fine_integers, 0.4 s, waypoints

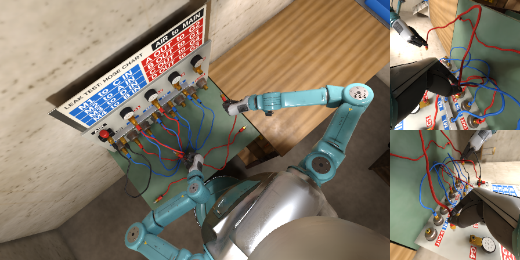R 443 -254 1070, 69 -8 -71, 12 99 0, 0, tips 14 37 125, 16 54 126, 7 45 62. L 374 46 1027, 67 27 -69, -27 96 11, 0, tips 13 -38 125, 16 -56 126, 6 -45 62. Base. Camera 236 106 2104, 19 -16 -97, -64 -77 0
44255,-25418,107030,1368,23638,-569,0,1390,3704,12462,1633,5408,12583,668,4467,6249,37439,4556,102731,-2641,23338,2651,0,1348,-3790,12499,1587,-5603,12633,648,-4484,6230,0,0,0

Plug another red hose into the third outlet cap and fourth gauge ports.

49943,-24585,111184,363,23713,-124,0,1651,5104,11966,1878,3985,12092,667,4471,6242,37607,-4367,106189,-1102,23535,2161,0,1606,-5258,12013,1795,-4156,12149,646,-4479,6209,24,-2,-3
